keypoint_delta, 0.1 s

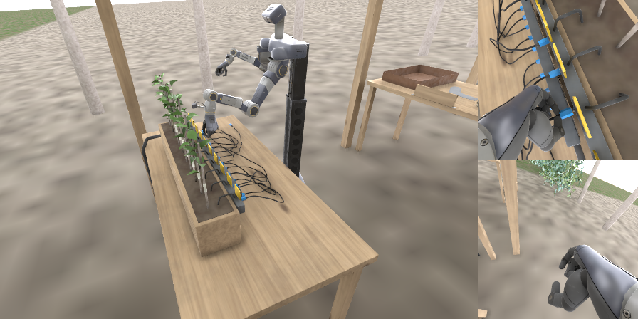R -192 633 2357, -7 96 -29, -97 0 25, 16, tips 17 25 106, 17 69 107, 7 44 74, -10 40 66, -21 39 60. L -242 702 1370, -46 81 35, -42 -55 72, 0, tips 16 -37 106, 19 -55 107, 6 -44 69, -10 -40 61, -21 -40 55. Base. Camera 854, -3 55 84, 100 5 0

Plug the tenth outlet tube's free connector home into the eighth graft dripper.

R499500500501500499501500499t500500500i500501501m500500500r500500500l500500500 L489495497496497503500502496t502497499i501504498m500500497r500500497l500500498
